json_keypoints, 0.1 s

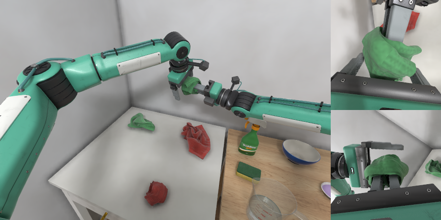R 740 38 1148, 41 91 8, 62 -21 -76, 14. L 763 68 1125, 45 -13 -88, -80 39 -46, 100. Base. Head 12 32. Camera 144 18 1403, 83 18 -53, 21 -98 0
{"right": {"points": [691.1, -71.3, 1138.3, 729.4, 41.4, 1161.0, 750.2, 34.5, 1135.2]}, "left": {"points": [708.7, 83.6, 1231.3, 715.2, 91.6, 1097.5, 810.6, 44.8, 1153.0]}, "base": [0.0, 0.0, 0.000], "head": [0.210, 0.559]}

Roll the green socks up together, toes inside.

{"right": {"points": [693.8, -66.0, 1140.1, 732.0, 46.9, 1162.1, 752.8, 39.8, 1136.2]}, "left": {"points": [708.7, 83.6, 1231.2, 715.5, 91.5, 1097.5, 810.6, 44.7, 1153.2]}}
